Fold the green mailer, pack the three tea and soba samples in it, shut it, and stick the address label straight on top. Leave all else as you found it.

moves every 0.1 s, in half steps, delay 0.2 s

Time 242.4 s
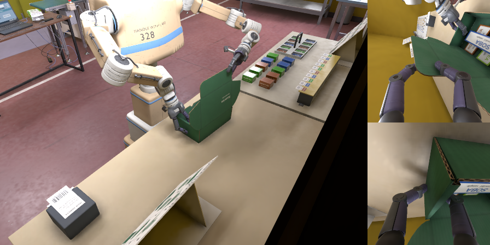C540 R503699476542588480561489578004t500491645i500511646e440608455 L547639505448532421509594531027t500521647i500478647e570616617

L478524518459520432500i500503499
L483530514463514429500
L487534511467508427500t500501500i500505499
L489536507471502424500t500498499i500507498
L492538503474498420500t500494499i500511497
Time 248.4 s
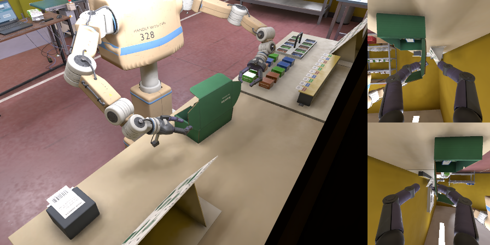C540 R501664445572543555439500579037t500473646i500527646e409603445 L576664523447543427581500441036t500526646i500474646e572610612

R539496554t500505500i500496500 L447496455t500496500i500504500
R535496533t500505500i500496500 L467498467t500496500i500504500
R519498510t500505500i500496500 L491498485t500496500i500504500
R506496497t500505500i500496500 L504496496t500496500i500504500
R504496496t500505500i500496500 L504494496t500496500i500504500
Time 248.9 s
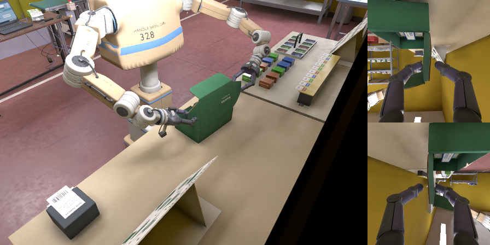C540 R508664456572543554440500580022t500482646i500521646e410604445 L567664514445543428580500440023t500520646i500480646e571612608

R504496496t500505500i500496500 L504496496t500496500i500504500
R504496496t500505500i500496500 L504496496t500496500i500504500
R502496498t500505500i500496500 Lt500496500i500504500
Rt500505500i500495500 Lt500496500i500504500
Rt500505500i500501500 Lt500496500i500504500
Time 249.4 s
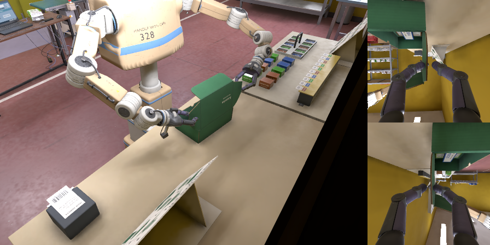C540 R509664454572543554440500580011t500489646i500516647e412604445 L568663512445543428580500440013t500514646i500485646e570612606

Rt500501500i500499500 Lt500496500i500505500
Rt500504498i500492497 Lt500496500i500505500
Rt500507496i500485495 Lt500496500i500499500
Rt500511494i500481491 L496498502t500500501i500501499
Lt500497498i500509496
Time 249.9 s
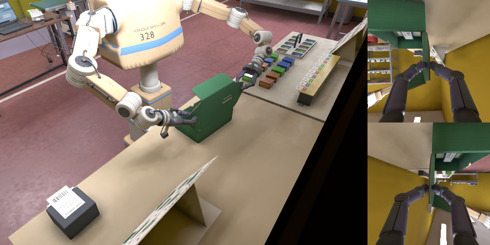C540 R509664454572543554440500580001t500494645i500512646e412604445 L569663513446543428580500440002t500508646i500490647e570612606

R496496502t500510495i500484493 Lt500492495i500516493
Lt500489494i500519491
L496496502i500517492
R498496502 Lt500489495
R495496509500512500500 L491498507500490500500
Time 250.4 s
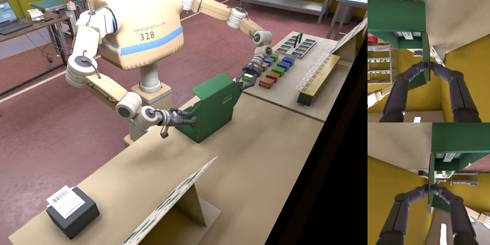C540 R509664454572543554440500580000t500495645i500510645e412604445 L568664512446543428580500440000t500507645i500492645e570612606

R488498519500532500500 L479500514500470500500e498538585
R481496530500544500500 L470498519500456498500
R481496536500548500500 L466498519500450500500
R489496535500550498500 L465496513498450500500
R493496537502552498500 L463496508496448500500
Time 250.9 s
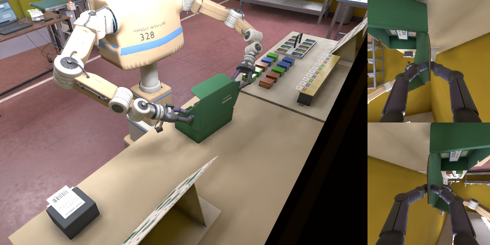C540 R506664458584543532465500594000t500495645i500509645e397606446 L565664515468544416593499464000t500507645i500493645e568620626

R500494540502550498500e491524507 L460496502496448500500
R504496542500550498500i500487494e515534507 L460496498498450502500
R506496542500546498500e531544509 L459496494498454502500
R508496541500540498500 L459496490496460500500
R514498543500530498500 L456498486498468500500
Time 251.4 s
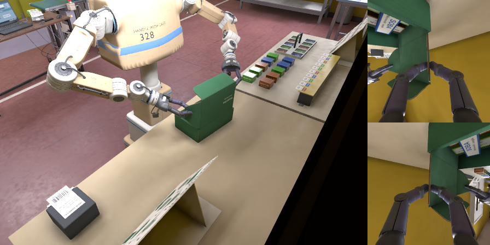C540 R506663465590543491509501600000t500494645i500509645e394613448 L557664516508543410600499508000t500507645i500493645e562629635

R520500542500522498500 L456498480498478500500
R520502540500514498500 L458502482498488500500
R510506537500508500500 L461508492500492500500
R497512534500504500500 L462514506t500490495i500519490
R485518534i500484492 L465520515
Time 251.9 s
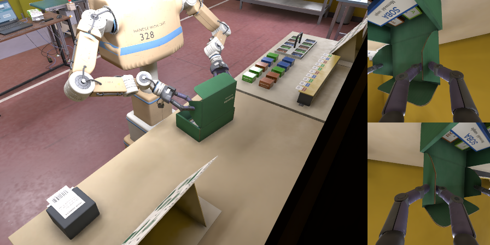C540 R509664473587542475527500596000t500495644i500510646e403624452 L550664513524543413597500526000t500506645i500491647e555640630

R479524530 L468526521
R479530528 L472530521
R480534524 L476534520500504500500
R480538520500496500500i500482491 L480538520
R481540516e493510507 L482538518500504500500
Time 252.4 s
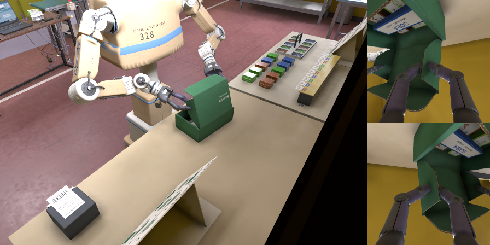C540 R504670479587542474529500596000t500496644i500511647e403633458 L543670518525543413596499528000t500506644i500491647e548646633

R481540514500496500500 L484538518500504500500
R485532511 L487530515t500491497i500520489
Rt500507497i500481490
R498506504 L492504503
hold
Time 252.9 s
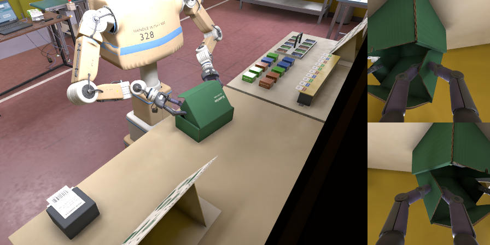C540 R500679482588542476527500596000t500497643i500511647e400637461 L541679522524542413597499526000t500506644i500491647e544647638

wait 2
Lt500496498i500511495
Lt500501500i500501500
Lt500502500i500498500
Lt500504500i500496500
R500500504 L496498500t500510500i500490499
Lt500525501i500478499
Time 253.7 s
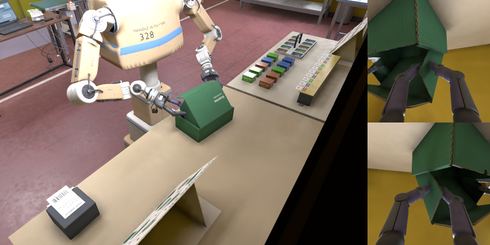C540 R500679482587542476527500596000t500497643i500511646e400637461 L540679523524542413597499526004t500509645i500489647e543647638

Lt500536500i500471500
Lt500535498i500477500
Lt500514500
Rt500506498i500480489 Lt500499501
hold
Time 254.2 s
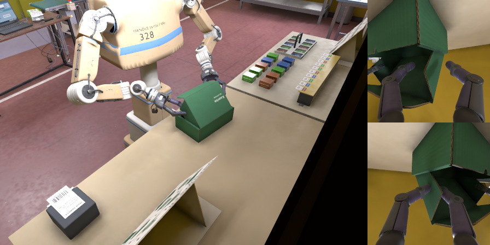C540 R500679482587542476527500596000t500497643i500511646e400637461 L540679522523542413597499526074t500550645i500459647e544647638

L498498502
hold
L496498502t500499500
L489502511
L476510526
L476512539502500500500
